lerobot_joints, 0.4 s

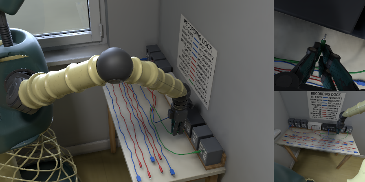R joints 139 42 14 106 -58 -49 35, 704 -414 824, 0 0 -100, -13 -99 0, 8. Torso joints 534. Base. Camera 76 -1419 1904, 31 75 -59, 92 -38 0
{"j1.pos": 138.7, "j2.pos": 41.7, "j3.pos": 13.8, "j4.pos": 105.8, "j5.pos": -58.3, "j6.pos": -49.0, "j7.pos": 35.2, "grip.pos": 7, "t1.pos": 534.5, "forward.pos": 0.0, "left.pos": 0.0, "turn_left.pos": 0.0}

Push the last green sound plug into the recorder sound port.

{"j1.pos": 138.2, "j2.pos": 41.5, "j3.pos": 14.0, "j4.pos": 105.0, "j5.pos": -58.0, "j6.pos": -49.0, "j7.pos": 35.1, "grip.pos": 4, "t1.pos": 534.4, "forward.pos": 0.0, "left.pos": 0.0, "turn_left.pos": 0.0}
